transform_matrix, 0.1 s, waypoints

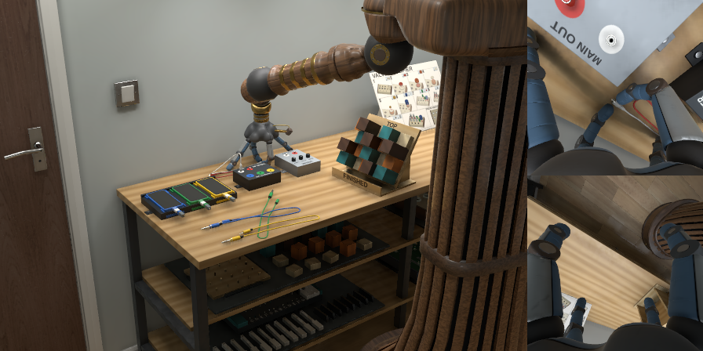R 411 -497 283, 0 0 -100, 0 100 0, 195, tips 0 -110 179, 109 0 179, 0 109 179, -109 0 179. L 815 310 -1, 0 0 -100, -99 -14 0, 14, tips 0 16 162, 146 0 158, 0 -18 162, -144 0 159. Base. Camera -1331 1165 938, 85 -34 -39, -38 -93 -1
right matrix: -1.000 0.000 -0.001 0.411 0.000 1.000 0.001 -0.497 0.001 0.001 -1.000 0.283; gripper: 0.195; thumb: 0.000 -0.110 0.179; index: 0.109 0.000 0.179; middle: 0.000 0.109 0.179; ring: -0.109 0.000 0.179
left matrix: 0.145 -0.989 -0.001 0.815 -0.989 -0.145 -0.002 0.310 0.002 0.001 -1.000 -0.001; gripper: 0.014; thumb: 0.000 0.016 0.162; index: 0.146 0.000 0.158; middle: 0.000 -0.018 0.162; ring: -0.144 0.000 0.159
base: 0.000 0.000 0.000

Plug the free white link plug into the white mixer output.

right matrix: -1.000 0.000 -0.001 0.411 0.000 1.000 -0.001 -0.497 0.001 -0.001 -1.000 0.283
left matrix: 0.144 -0.990 -0.001 0.814 -0.990 -0.144 -0.004 0.310 0.004 0.002 -1.000 -0.003; gripper: 0.005; thumb: 0.000 0.011 0.163; index: 0.146 0.000 0.157; middle: 0.000 -0.012 0.163; ring: -0.146 0.000 0.157
